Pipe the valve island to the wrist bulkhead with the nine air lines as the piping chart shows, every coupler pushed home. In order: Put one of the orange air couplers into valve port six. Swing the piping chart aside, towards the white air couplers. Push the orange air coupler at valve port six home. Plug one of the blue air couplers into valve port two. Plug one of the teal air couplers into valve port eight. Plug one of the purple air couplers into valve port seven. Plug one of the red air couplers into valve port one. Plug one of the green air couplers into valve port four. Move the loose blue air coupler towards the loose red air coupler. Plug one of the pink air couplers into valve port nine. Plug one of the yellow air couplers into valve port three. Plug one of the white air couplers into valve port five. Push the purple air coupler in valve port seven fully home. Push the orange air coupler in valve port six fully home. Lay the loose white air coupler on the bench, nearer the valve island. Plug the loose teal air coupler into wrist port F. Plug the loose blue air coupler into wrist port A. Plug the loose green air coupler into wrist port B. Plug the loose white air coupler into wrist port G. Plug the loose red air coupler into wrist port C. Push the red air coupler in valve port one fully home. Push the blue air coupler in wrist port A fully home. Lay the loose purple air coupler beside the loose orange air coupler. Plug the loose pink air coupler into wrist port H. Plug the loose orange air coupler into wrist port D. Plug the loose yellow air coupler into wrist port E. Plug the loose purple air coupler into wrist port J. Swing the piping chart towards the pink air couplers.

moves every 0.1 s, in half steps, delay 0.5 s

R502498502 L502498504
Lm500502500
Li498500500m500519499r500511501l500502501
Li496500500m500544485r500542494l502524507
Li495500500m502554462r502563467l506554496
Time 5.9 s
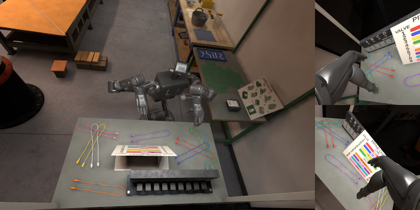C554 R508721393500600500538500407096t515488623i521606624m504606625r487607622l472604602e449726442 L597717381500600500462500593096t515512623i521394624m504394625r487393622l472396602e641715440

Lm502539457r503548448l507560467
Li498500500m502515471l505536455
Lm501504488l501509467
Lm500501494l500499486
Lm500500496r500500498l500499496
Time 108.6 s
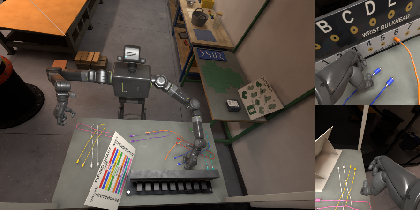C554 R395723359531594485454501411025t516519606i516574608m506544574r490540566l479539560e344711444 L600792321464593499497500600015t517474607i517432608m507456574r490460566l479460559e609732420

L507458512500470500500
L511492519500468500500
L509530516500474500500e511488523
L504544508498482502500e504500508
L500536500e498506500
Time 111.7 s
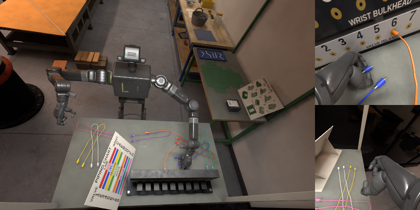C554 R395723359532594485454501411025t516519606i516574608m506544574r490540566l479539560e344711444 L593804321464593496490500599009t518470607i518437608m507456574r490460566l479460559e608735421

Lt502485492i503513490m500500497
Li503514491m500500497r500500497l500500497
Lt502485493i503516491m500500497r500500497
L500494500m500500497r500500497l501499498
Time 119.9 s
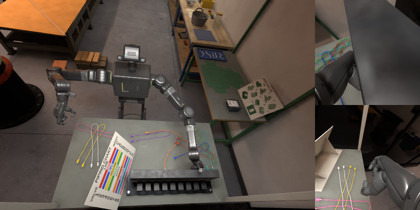C554 R394723360532594484454501411025t516519606i516574608m506544574r490540566l479539560e344711444 L619791306482592465403477489002t515466606i519444608m507455563r490457555l478458551e592730397

L499496488
L499496486
L499496484
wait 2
Lt503485492i503515490
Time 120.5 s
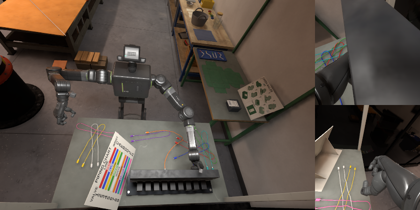C554 R394723360532594485454501411025t516519606i516574608m506544574r490540566l479539560e344711444 L619792306481592466404476488002t516466606i519444608m507455563r490457555l478458551e592730397

L500496496
L498496506
L498498508
L498498506
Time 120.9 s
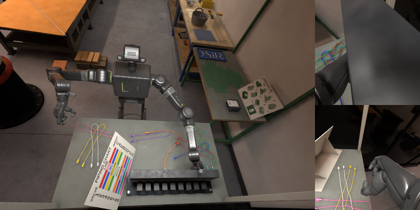C554 R394723360532594484454501411025t516519606i516574608m506544574r490540566l479539560e344711444 L619792306481592466404476488002t516466606i519444608m507455563r490457555l478458551e591730396

hold
hold
hold
Lt501492496i501508495
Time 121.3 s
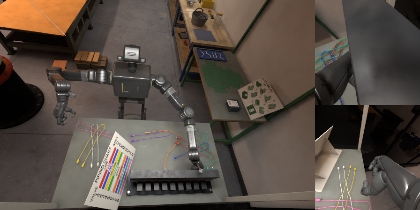C554 R395723359531594485454501411025t516519606i516574608m506544574r490540566l479539560e344711444 L619792306481592465404476489002t516466606i519444608m507455563r490457555l478458551e593730397

L498496502t499500500i500501500
Lt500501500i500499500
L500498502t500502500
L500498502t500503500i500499499
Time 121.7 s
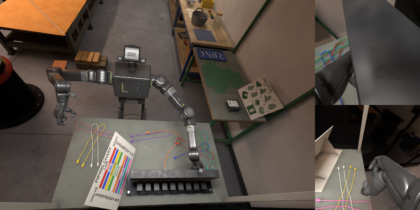C554 R395723359531594485454501411025t516519606i516574608m506544574r490540566l479539560e344711444 L619792306481592465404476489002t517466606i519444608m507455563r490457555l478458551e593730398

L500496502t500503501i500498499
L502490504t500508501i499490499m500501504r500502504l500501503
L504482508t501505500i499489499m500501506
L507470518500502498500t500502499i499494500m500500506r500502507l501502506e527482521
L507458530500506498500t500499499i499500500m499500506
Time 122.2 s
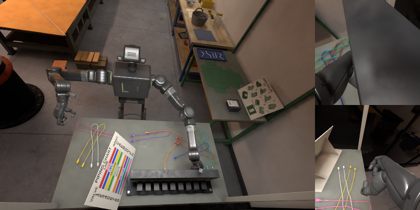C554 R395723359532594485454501411025t516519606i516574608m506544574r490540566l479539560e344711444 L619792306481592465404476489005t517468606i519441609m507455563r490457555l478458551e593730398

L504450548500516494500m499500505r500500504l500500503
L499448562500526490500i500501500m500501504r500500502l500500502
L495452572501534488500r500500502
L491458572501536488500m500500501
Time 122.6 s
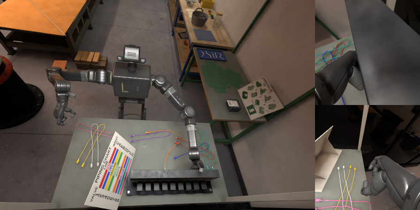C554 R394723359532594485454501411025t516519606i516574608m506544574r490540566l479539560e344711444 L619790307481592465404476489016t517475607i518431607m507456567r490459559l478459554e594729399

L491466560500530490500r500500501l500500501
L494474544498522492500
L495484524500514496500
L498494508500506500500
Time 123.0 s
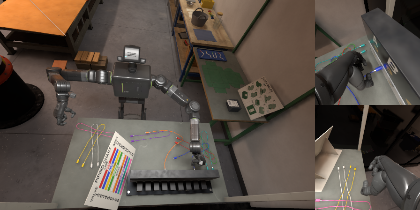C554 R395723359532594485454501411025t516519606i516574608m506544574r490540566l479539560e344711444 L620780317482593468402481501014t517474606i517432608m506457573r490459564l478460558e604725409

hold
hold
hold
L500498500
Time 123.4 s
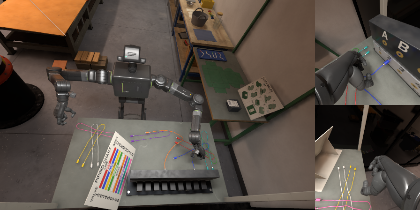C554 R395723360532594485454501411025t516519606i516574608m506544574r490540566l479539560e344711444 L618774328483594470402488519014t517473606i517432608m506457574r490460566l478461559e613721424

B500501500
B500509500
B499521499
B499530499
B499529499
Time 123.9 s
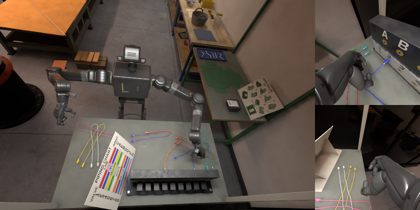C554 R395723359532594485454501411025t516519606i516574608m506544574r490540566l479539560e344711444 L618774328482594471403488520014t517473606i517432608m506457574r490460566l478461559e613721426

B499517500
hold
hold
hold
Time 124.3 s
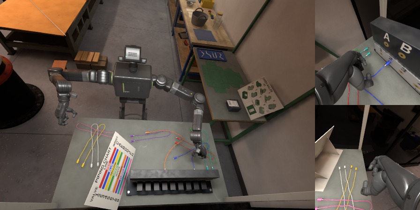C554 R398724360532593485454501411025t516519606i516574608m506544574r490540566l479539560e348711444 L622773328483594471403489520014t517473606i517432608m506457574r490460566l478461559e617721426

hold
hold
hold
hold
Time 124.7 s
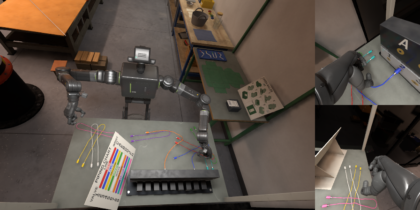C554 R408722361531594485454500411025t516519606i516574608m506544574r490540566l479539560e356711445 L631775329482594471403487520014t517473606i517432608m506457574r490460566l478461559e625721427

hold
hold
hold
hold
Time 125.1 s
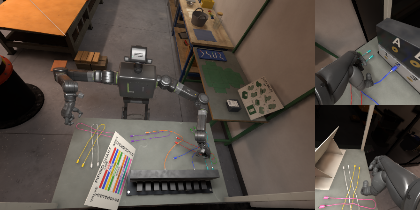C554 R405723361532594485454501411025t516519606i516574608m506544574r490540566l479539560e355711445 L629774329482594471403488520014t517473606i517432608m506457574r490460566l478461559e624721426

E514500
E541500
E576500
E605500
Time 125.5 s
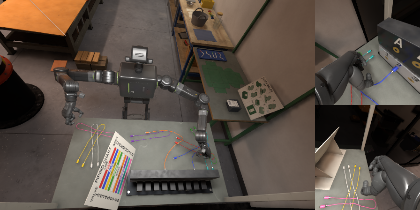C554 R406723361531594485454501411025t516519606i516574608m506544574r490540566l479539560e355711445 L629774329482594471403488520014t517473606i517432608m506457574r490460566l478461559e625721426

E620500
E616500
E593500
E558500
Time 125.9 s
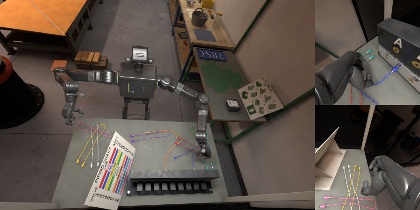C554 R406723361531594485454501411025t516519606i516574608m506544574r490540566l479539560e355711445 L629774329482594471403488520014t517473606i517432608m506457574r490460566l478461559e625721426

hold
hold
hold
hold
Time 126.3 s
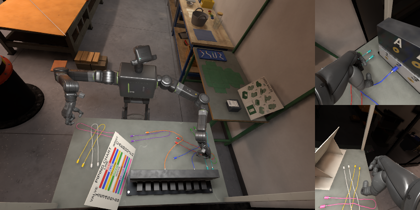C554 R406723361531594485454501411025t516519606i516574608m506544574r490540566l479539560e355711445 L629774329482594471403488520014t517473606i517432608m506457574r490460566l478461559e625721426

hold
hold
L524506495500492497500
L552512489497486494500
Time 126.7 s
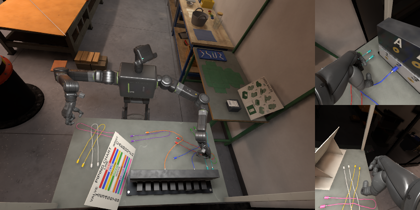C554 R406723361531594485454501411025t516519606i516574608m506544574r490540566l479539560e355711445 L629774329482594471403488520014t517473606i517432608m506457574r490460566l478461559e625721426

L579522484495478490500
L589530482494474489500
L582550483495472487500
L565566487497472489500
L535568492498478490500
L513558498498484493500
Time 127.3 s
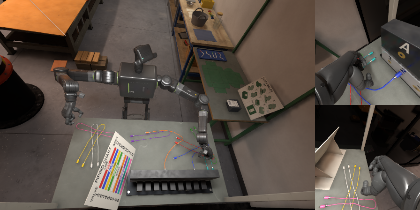C554 R406723361531594485454501411025t516519606i516574608m506544574r490540566l479539560e355711445 L636776327486594469402490515014t517473606i517432608m506457574r490460566l478461559e624721425

L500534500
hold
L500500503499498499500
L499498501
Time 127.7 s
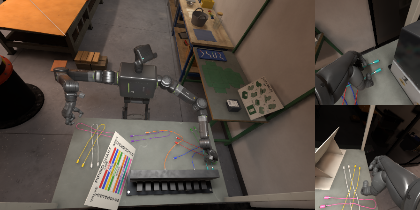C554 R406723361531594485454501411025t516519606i516574608m506544574r490540566l479539560e355711445 L651786324499594465400497497014t517473606i517432608m506457574r490460566l478461559e620726419

hold
hold
hold
L501510487
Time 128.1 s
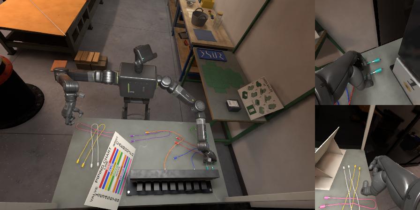C554 R406723361531594485454501411025t516519606i516574608m506544574r490540566l479539560e355711445 L652792324503593465400500492014t517473606i517432608m506457574r490460566l478461559e618730416

L502522474
L502534463e465514453
L503538465
L502534474
L500530489
